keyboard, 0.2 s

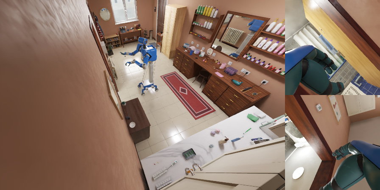R -575 1073 2176, -84 -49 -23, 36 -19 -91, 96, tips 15 -12 123, 21 106 124, 4 106 125. L -442 1285 1974, -54 84 0, 84 54 1, 33, tips 15 -23 124, 21 -71 125, 4 -71 125. Base. Camera 1570, -5 77 63, 100 6 0

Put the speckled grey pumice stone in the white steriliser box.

R> a6 f43 w1 k9 q5 l25
